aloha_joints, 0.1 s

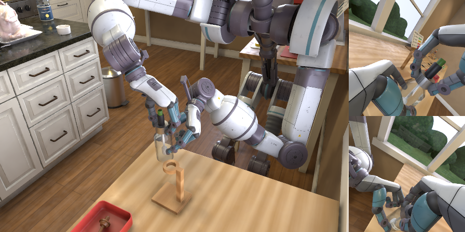R joints 145 43 -120 106 134 -47 -54, 661 -74 140, -1 0 -100, -7 100 0, 31, tips 21 32 153, 31 81 154, 6 86 154. L joints 49 7 -51 125 -41 -96 125, 654 -69 62, 79 -40 -46, -43 -90 4, 32, tips 23 -23 153, 21 -94 155, 9 -56 79. Torso joints 387. Base. Camera 1212 386 636, -67 -50 -54, -59 80 -1
[0.848, 0.117, -0.890, 2.181, -0.724, -1.675, 2.174, 0.27, 0.023, -0.023, 0.153, 0.021, -0.094, 0.155, 0.009, -0.056, 0.079, 2.526, 0.759, -2.095, 1.847, 2.346, -0.829, -0.942, 0.26, 0.021, 0.032, 0.153, 0.031, 0.081, 0.154, 0.006, 0.086, 0.154, 0.387, 0.000, 0.000, 0.000]

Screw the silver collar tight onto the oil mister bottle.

[0.851, 0.116, -0.890, 2.184, -0.728, -1.680, 2.170, 0.14, 0.024, -0.058, 0.144, 0.026, -0.059, 0.145, 0.009, -0.056, 0.079, 2.594, 0.761, -2.168, 1.894, 2.310, -0.724, -0.814, 0.14, 0.024, 0.062, 0.143, 0.030, 0.060, 0.147, 0.006, 0.076, 0.151, 0.385, 0.000, 0.000, 0.000]
